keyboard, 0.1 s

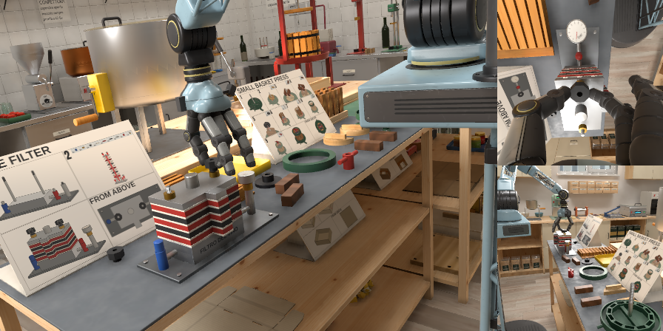R -123 279 973, 0 100 -1, 70 0 -72, 30, tips 0 -28 175, 30 95 177, 0 25 177, -30 95 176. Base. Camera 472, -4 30 95, 99 13 0

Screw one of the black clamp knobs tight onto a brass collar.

> d1 q1 middle 0 1 -1
